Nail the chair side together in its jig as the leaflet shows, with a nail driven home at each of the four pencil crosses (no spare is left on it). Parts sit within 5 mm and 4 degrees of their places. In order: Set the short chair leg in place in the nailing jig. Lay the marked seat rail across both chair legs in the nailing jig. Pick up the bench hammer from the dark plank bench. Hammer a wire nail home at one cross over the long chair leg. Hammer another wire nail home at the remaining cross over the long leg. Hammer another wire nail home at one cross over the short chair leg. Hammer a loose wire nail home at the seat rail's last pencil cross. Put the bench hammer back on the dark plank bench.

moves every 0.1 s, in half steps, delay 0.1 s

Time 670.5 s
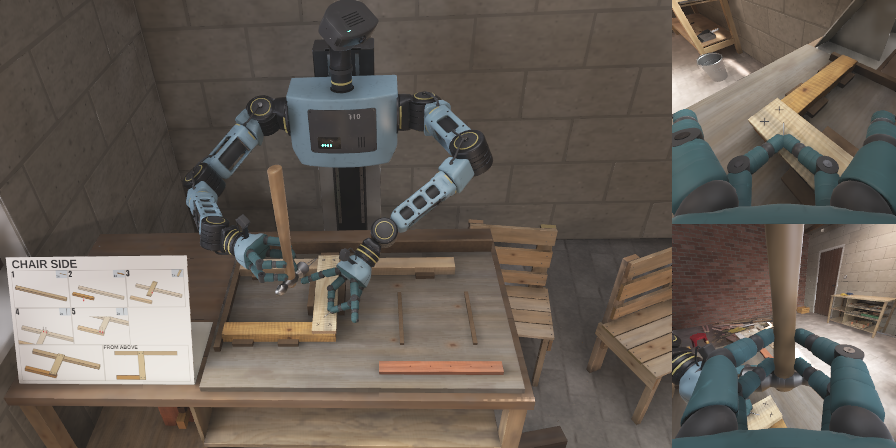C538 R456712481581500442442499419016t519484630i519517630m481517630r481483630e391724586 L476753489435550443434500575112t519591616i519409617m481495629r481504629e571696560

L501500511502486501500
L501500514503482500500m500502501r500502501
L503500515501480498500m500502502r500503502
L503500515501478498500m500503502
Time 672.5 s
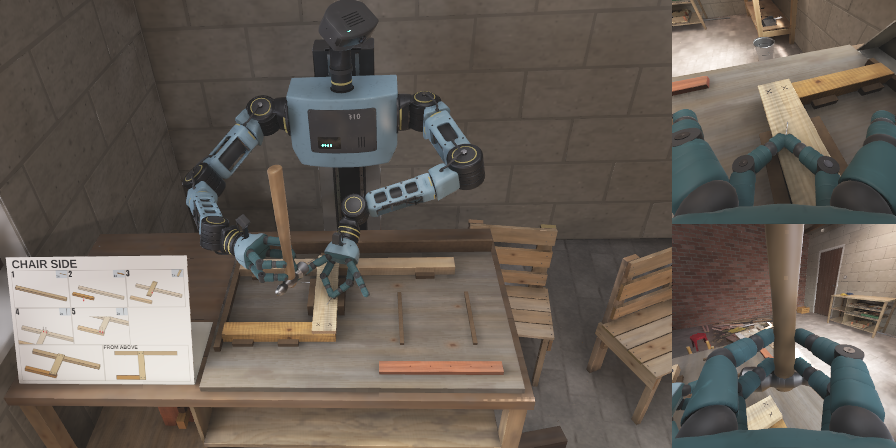C538 R456712481581500442442499419016t519484630i519517630m481517630r481483630e391724586 L478753501469553421407500536112t519591616i519409617m481497631r481506629e568706560

L502502523502490501500m500495499r500498499
L500502521500490500500m500497499
L500500521500490500500m500497499r500498500
L502500523500490500500m500498499r500498500
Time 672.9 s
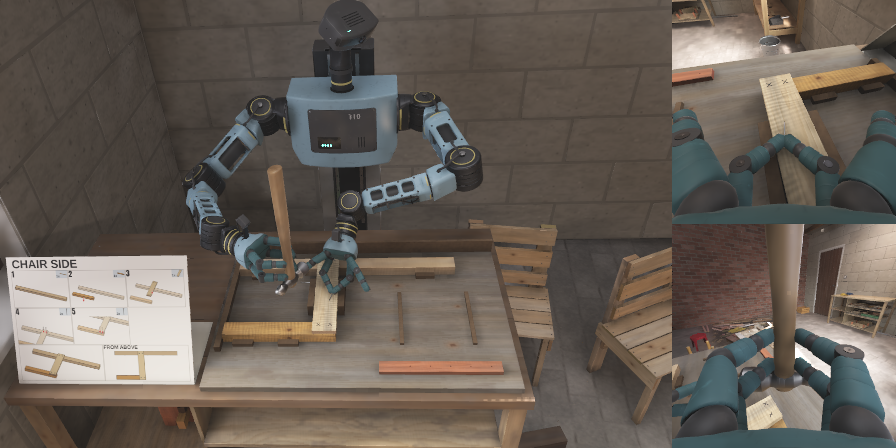C538 R456712481581500442442499419016t519484630i519517630m481517630r481483630e391724586 L478753504473553420405500532112t519591616i519409617m481495629r481505629e567707560

L502500523500490500500
L502500523500492500500m500501500
L500500518500492500500r500502501
L501500514500494500500m500503501r500503501
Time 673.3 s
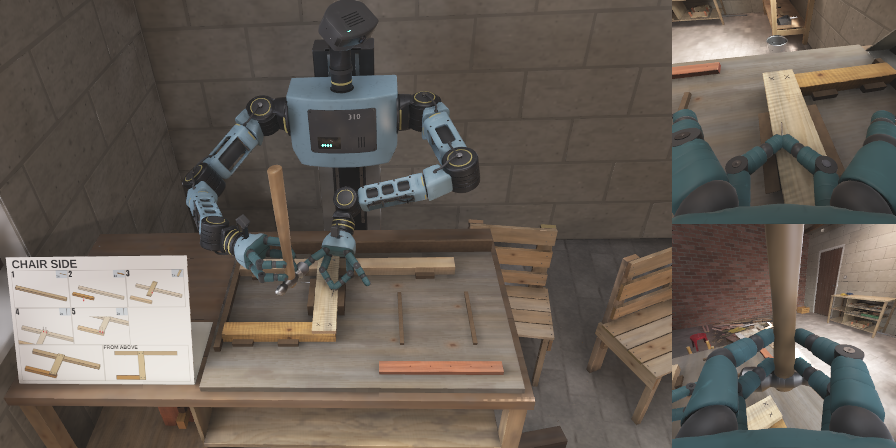C538 R456712481581500442442499419016t519484630i519517630m481517630r481483630e391724586 L478753508478553418403500526112t519591616i519409617m481493628r481503629e565707559

L502500510m500504501r500505501
Lm500505501r500506501
hold
hold
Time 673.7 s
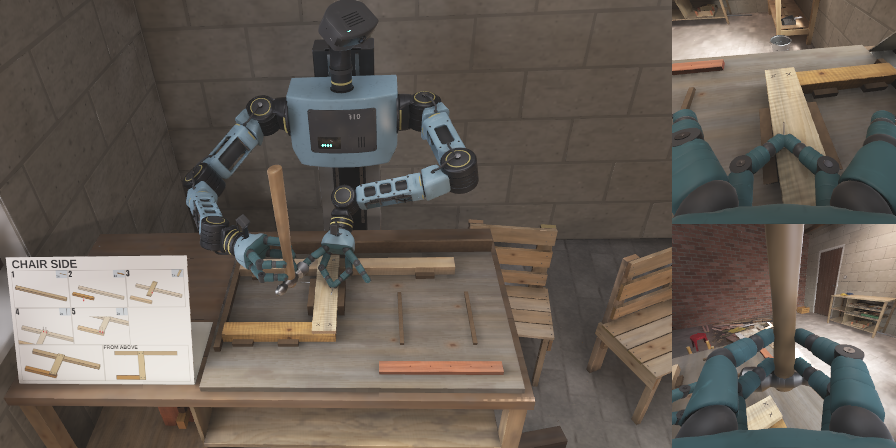C538 R456712481581500442442499419016t519484630i519517630m481517630r481483630e391724586 L478753509480553417403500523112t519591616i519409617m481496630r481508630e564708559

Lm500502498r500497499
Lm500500498
Lm500496499r500495499
L500502503m500496499r500494499
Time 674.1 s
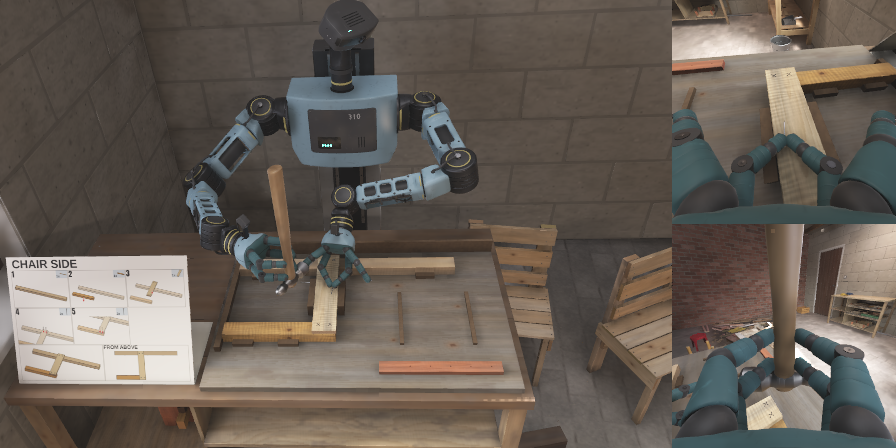C538 R456712481581500442442499419016t519484630i519517630m481517630r481483630e391724586 L478753509480553417403500523112t519591616i519409617m481496630r481509630e564708559

Lm500500499r500491498
Lr500489497
L503500505500498500500r500488496
L503500508500496500500r500489495
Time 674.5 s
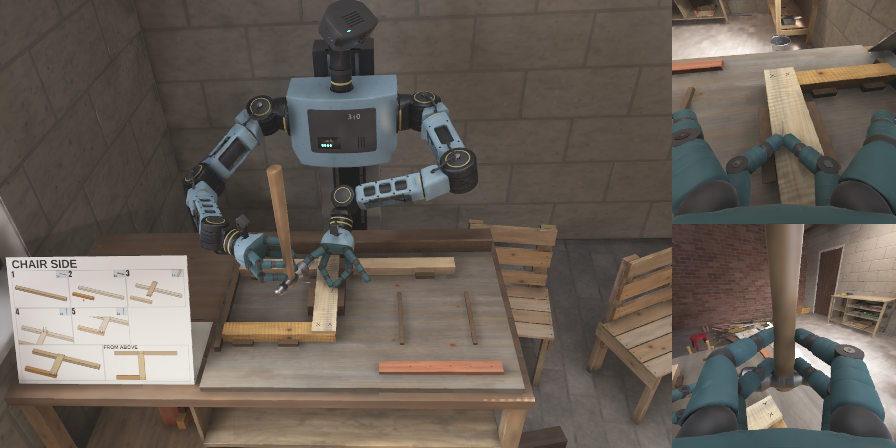C538 R456712481581500442442499419016t519484630i519517630m481517630r481483630e391724586 L478753509480553418403500524112t519591616i519409617m481492630r481505630e564708559

L502500510500496500500m500504499r500494496
L502500513500494500500m500505499r500501499
L503500518500494500500m500505499r500503500
L503500521500492500500m500508498r500503501e490492497
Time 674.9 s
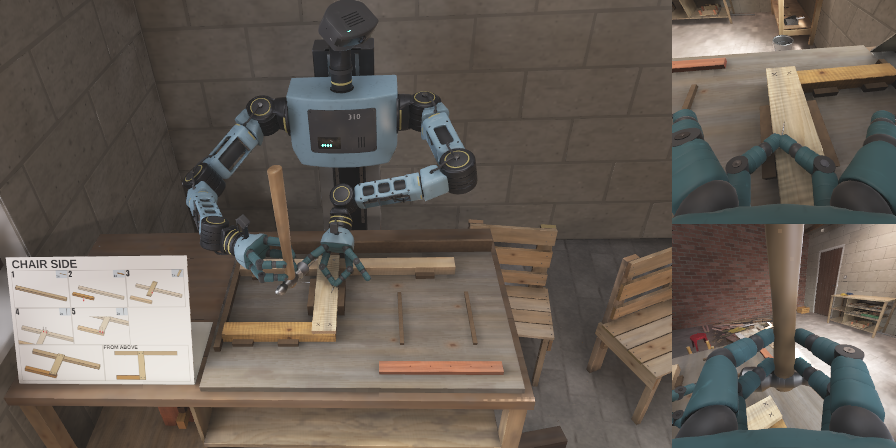C538 R456712481581500442442499419016t519484630i519517630m481517630r481483630e391724586 L478753511482553417402500521112t519591616i519409617m481491630r481501628e563708559

L503500521501492498500m500511496e485486495
L503500521501492498500m500513494e485486495
L503500521500492500500m500512494r500499500e485484495
Re500496497 L503500521500492500500m500505496r500498499e484486500
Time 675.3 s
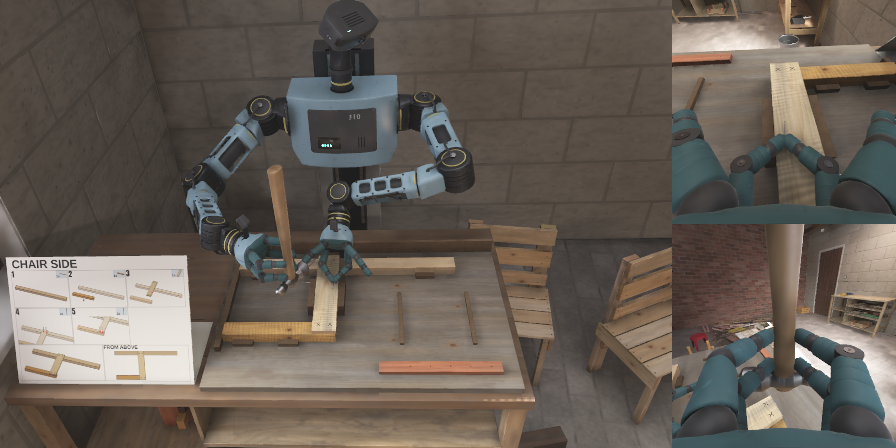C538 R456712481581500442442499419016t519484630i519517630m481517630r481483630e391724586 L479753514486553416401500516112t519591616i519409617m481497629r481506630e561706558

L503500521500492500500m500499500r500496498e484488497
R500496503 L503500521500492500500m500497501r500494497e484486497
L505500522500492500500r500493497e481484497
L503500521500490500500m500498501r500491496e479488497
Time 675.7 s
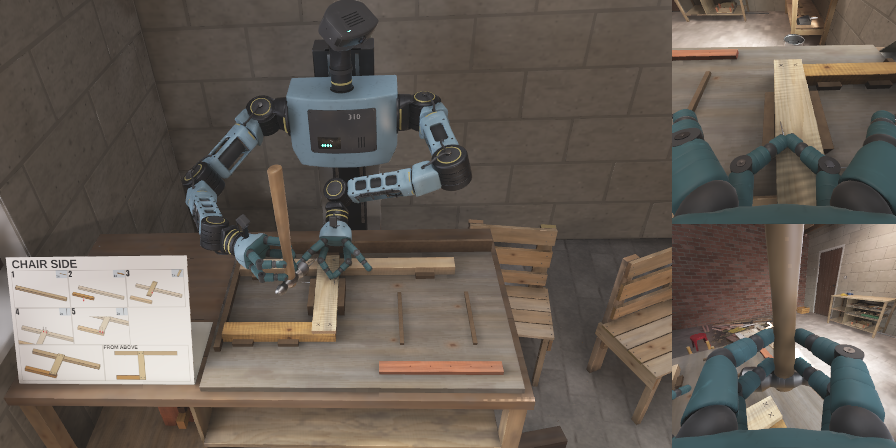C538 R456712481581500442442499419016t519484630i519517630m481517630r481483630e390723586 L479753518491553416401500511112t519591616i519409617m481497628r481506629e558703558

L503498521500488500500m500498501r500492496e476488498
L503498518500484500500r500497499e471486497
L504500517500482500500r500501500e467490498
L503500515500480500500m500503499r500502501e464492499
